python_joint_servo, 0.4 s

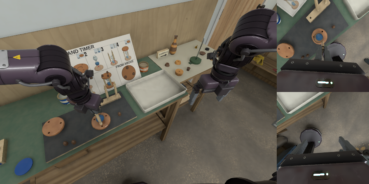R joints -17 130 17 123 -64 29 141, 398 -322 234, 0 0 -100, 0 -100 0, 110. L joints 121 37 -121 118 -63 8 144, 454 127 174, 15 -7 -99, -41 -91 0, 6. Torso joints 787. Base. Camera 133 -13 635, 65 -10 -75, -15 -99 0
right.servo_j([-0.292, 2.264, 0.296, 2.143, -1.117, 0.502, 2.469])
right.gripper.move(0.110)
left.servo_j([2.112, 0.653, -2.114, 2.061, -1.095, 0.141, 2.519])
left.gripper.move(0.006)
torso.move(0.787)
base.move(0.000, 0.000, 0.000)

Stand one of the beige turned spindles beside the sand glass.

right.servo_j([-0.293, 2.264, 0.296, 2.142, -1.117, 0.502, 2.469])
left.servo_j([2.081, 0.650, -2.125, 2.056, -1.076, 0.109, 2.513])
left.gripper.move(0.000)
